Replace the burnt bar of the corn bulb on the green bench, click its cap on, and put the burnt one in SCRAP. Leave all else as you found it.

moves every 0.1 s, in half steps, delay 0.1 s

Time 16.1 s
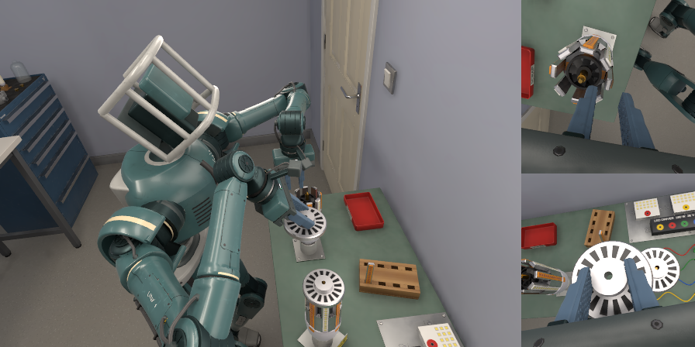C539 R512634376563577510516500401036e464619301 L507664435500600501400500491026e515627507

hold
L498522504500502500500
L494544506500504500500
L496552504500504500500
L498548502
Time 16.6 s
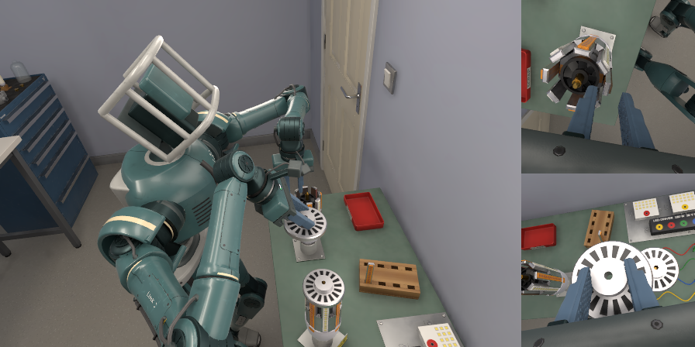C539 R512634376563577510516500401036e464619301 L506670436500600500400500493026e515630508

L500538500
L500526500
hold
L500504500
hold
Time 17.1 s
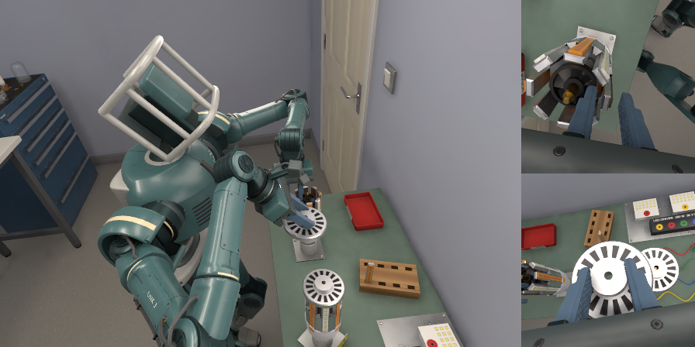C539 R512634376563577510516500401036e464619301 L506678436500600500400500493026e514634509

hold
L500500500500500500474
hold
hold
hold
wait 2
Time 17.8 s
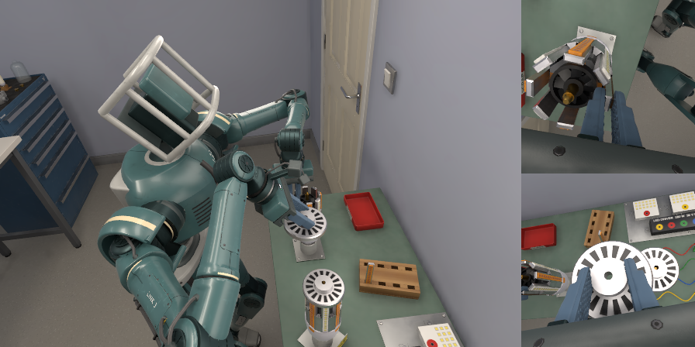C539 R512634376563577510516500401036e464619301 L506678436500600500400500493009e514634509

L500484500
L500458500
L500430500
L498410500e496436494
L498396500e490418497
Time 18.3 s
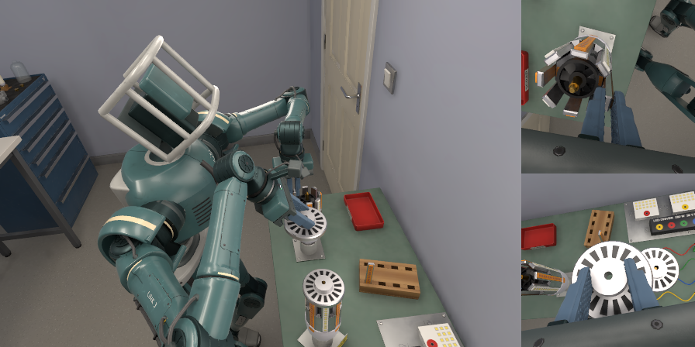C539 R512634376563577510516500401036e464619301 L506670436500600500400500493009e515630508

L500392502e482412499
L506394504498500500500e474418507
L516396509494498500500e467428512
L537412522488494499500e460452534
L564444539478490499500e459492556
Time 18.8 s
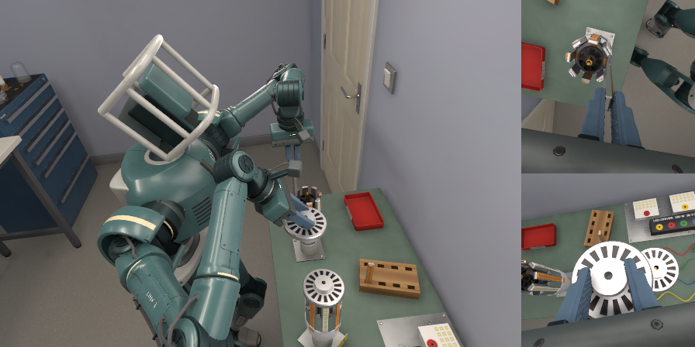C539 R512634376563577510516500401036e464619301 L508642437500600498400500492009e509609509

L585482552472486497500
L593518555470484494500
R500500500 L589542553472484495500
L584556548474486493500
L580566546476488493500
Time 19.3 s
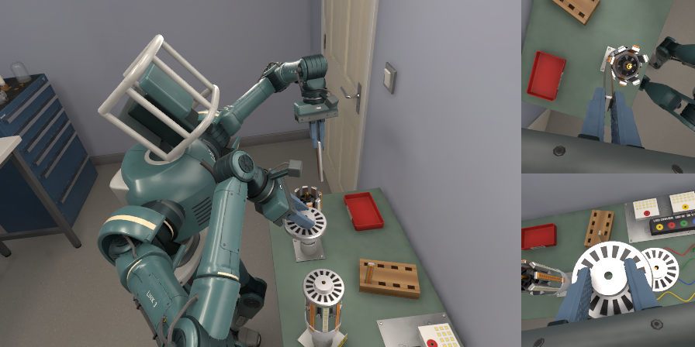C539 R512634376563577510516500401036e464619301 L528639449504597475402499481009e500617525

L576574544476488493500
L574578542478488493500
L570580542478488493500
L568580540480488493500
L566582539480488493500
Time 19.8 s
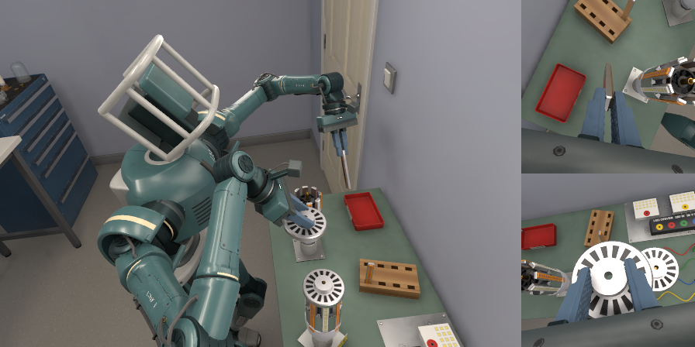C539 R512634376563577510516500401036e464619301 L548659460513589456404500471009e491630536

L564586537480488493500
L564586537480490491500
L562586535482490491500
L560590535482490493500
L554590531484490493500
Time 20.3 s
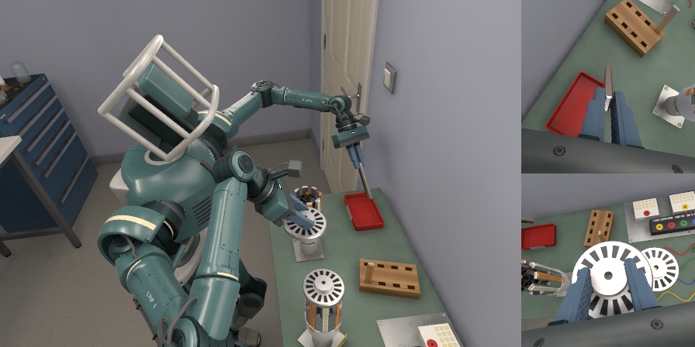C539 R512634376563577510516500401036e464619301 L564681470524579444408500462009e487637539

L549588527486492493500
L537578520490494493500
L521566511494496496500e515516489
L510544507496498498500
L504518502
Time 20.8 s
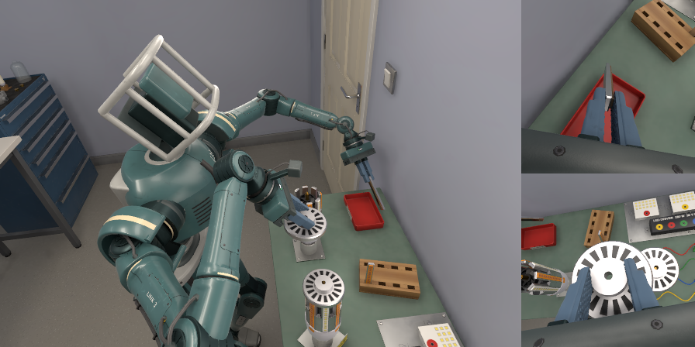C539 R512634376563577510516500401036e464619301 L575703476531571437410500456009e490644536

hold
hold
hold
hold
L488516495500506500507
L480536493500510500500
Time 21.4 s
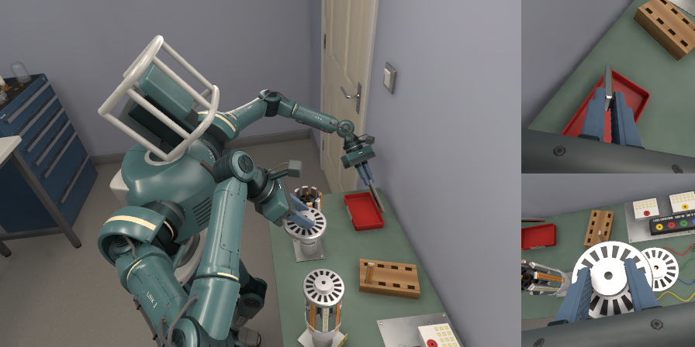C539 R512634376563577510516500401036e464619301 L576705477531571437410500456009e491645535

L484554495
L494560500
L493558512
L491550524
L488548529
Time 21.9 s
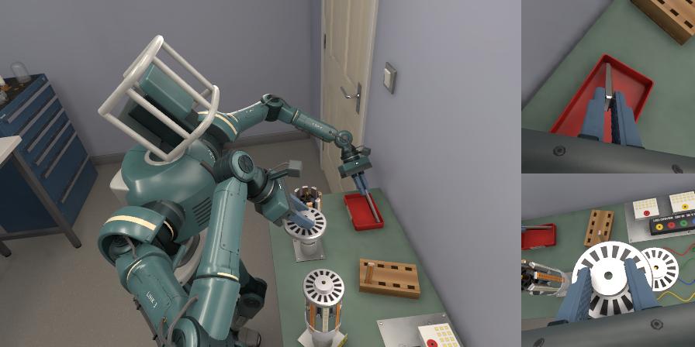C539 R512634376563577510516500401036e464619301 L572718477528571435408500460009e492649534

L487552527502500500507
L489554521
L491554518
L495550514
L497542510
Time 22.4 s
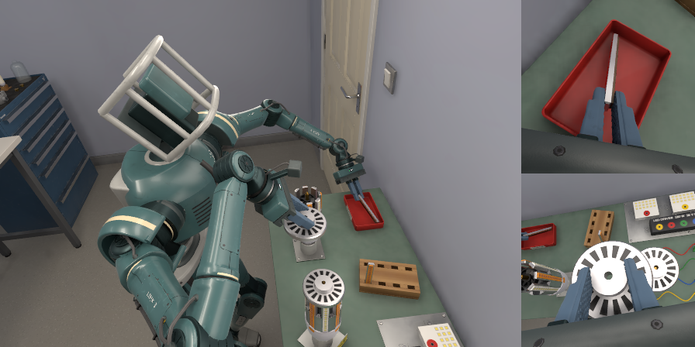C539 R512634376563577510516500401036e464619301 L569731483529571435408500460010e491655533

L498526504
hold
hold
hold
L500500500500500500516
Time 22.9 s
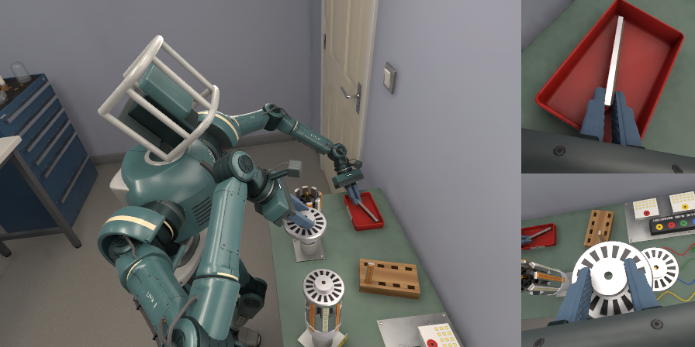C539 R512634376563577510516500401036e464619301 L569736484529571435408500460009e491658532

hold
hold
hold
L500486504
L497462510
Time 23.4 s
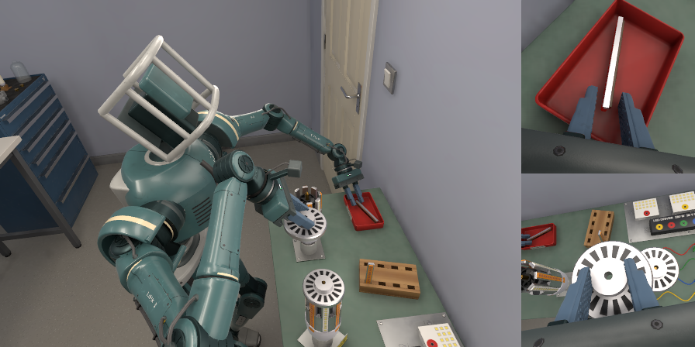C539 R512634376563577510516500401036e464619301 L569736484529571435408500460025e491658532

L493434512
L491418510502498502500
L491416490506492504500
L492424460512484507500
L493438432516478509500
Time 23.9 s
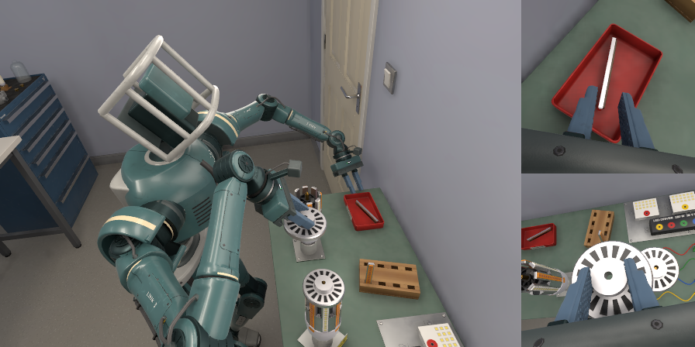C539 R512634376563577510516500401036e464619301 L567720485529572438410500457025e486649538

L494454418517474513500
L495466408517472515500
L495470402519470515500e558478461
L495468400519468515500e569480447
L495466400519468517500
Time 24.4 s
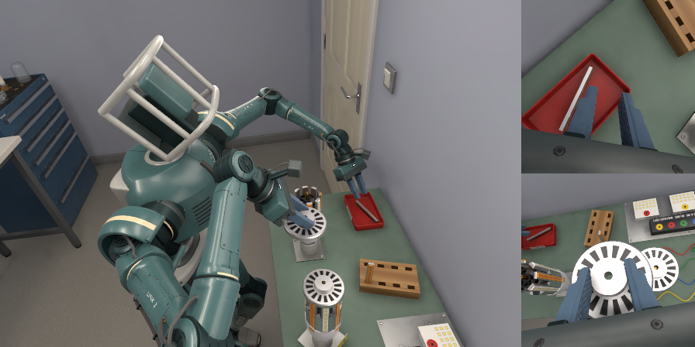C539 R512634376563577510516500401036e464619301 L565708464533584457421499439025e493642534

L493468400517468519500
L491468397515468519500
L489466395515468519500
L487466395513470521500
L487466395511470523500e554472381
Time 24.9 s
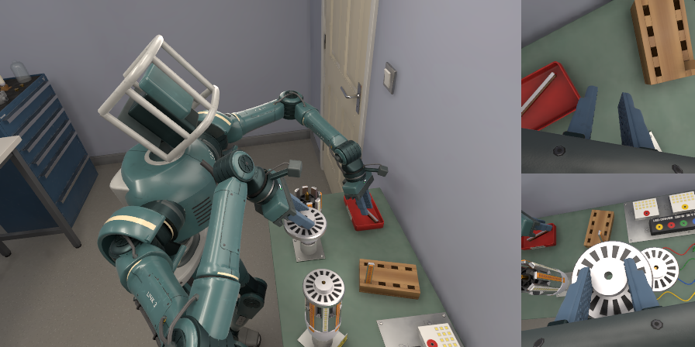C539 R512634376563577510516500401036e464619301 L564700437528594480442500419025e512638513

L487466397511470523500
L487468397511470523500
L485474395509470524500
L487484399507472524500
L488502413505476520500
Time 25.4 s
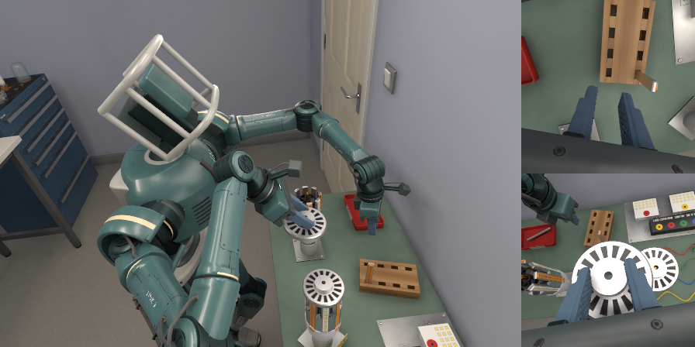C539 R512634376563577510516500401036e464619301 L561691410511599496466500406025e523632480

L491524435503482514500
L496540462502490508500
L499540482502496504500
L500524494500498500500
hold
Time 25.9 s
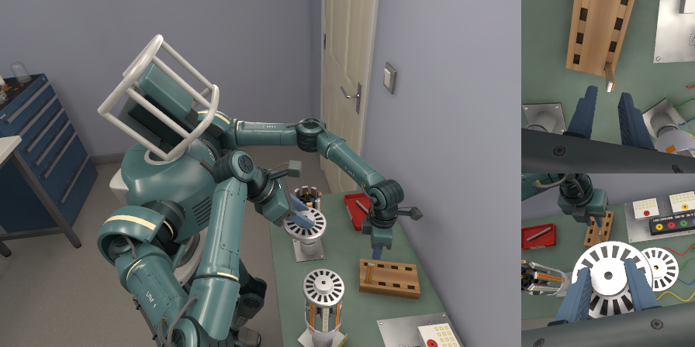C539 R512634376563577510516500401036e464619301 L559696396500600500480500402025e523636460

hold
hold
L494520502500502500500
L488542501
L488552501500502500500
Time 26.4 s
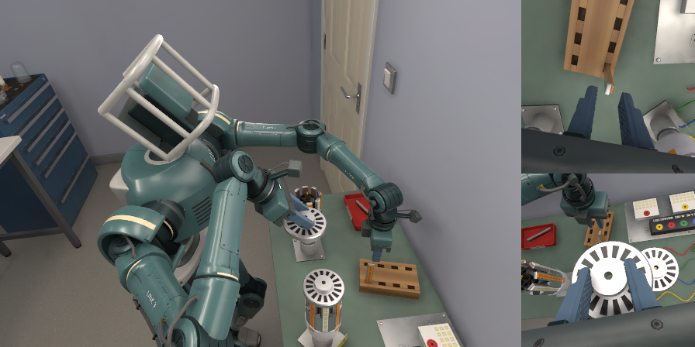C539 R512634376563577510516500401036e464619301 L559699395500600500480500402025e523637461

L494548500
L500538500
L500528498
hold
L498504500
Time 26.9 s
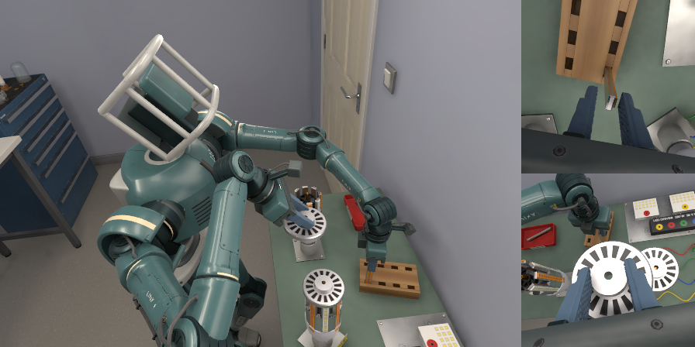C539 R512634376563577510516500401036e464619301 L558710395500600500479500402025e522643460

hold
hold
L502500500500500500475
hold
L500500500
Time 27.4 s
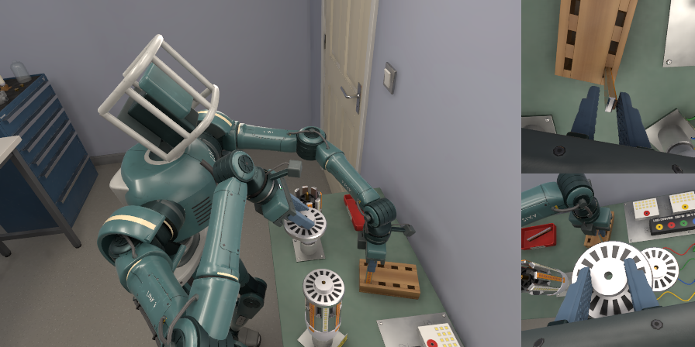C539 R512634376563577510516500401036e464619301 L558710396500600500479500402016e522643460

hold
hold
hold
L500496500
L500476500
L500450500
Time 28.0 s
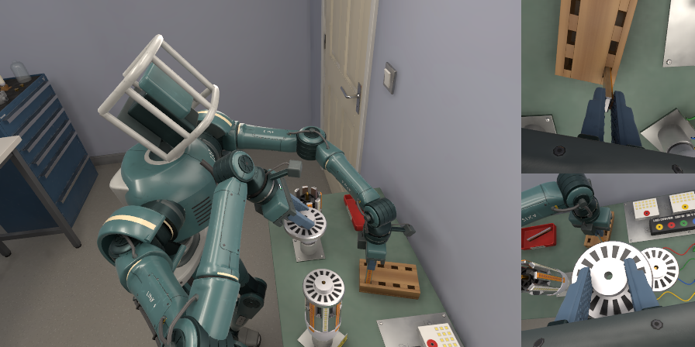C539 R512634376563577510516500401036e464619301 L557710396500600500479500402009e522643460

L498428500
L496416502500502500500
L492410506500506500500
L485410511500512500500
L473410523500520500500
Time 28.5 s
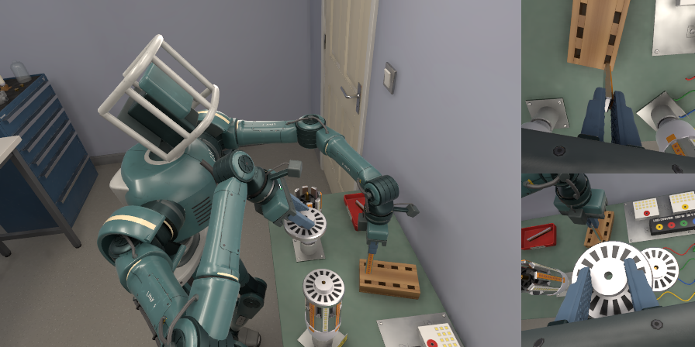C539 R512634376563577510516500401036e464619301 L556690396501600500476500403009e523634463

L460410532500528500500
L454412540500534500500
L448414541502538502500
L446418543502540502500
L444420543500540500500
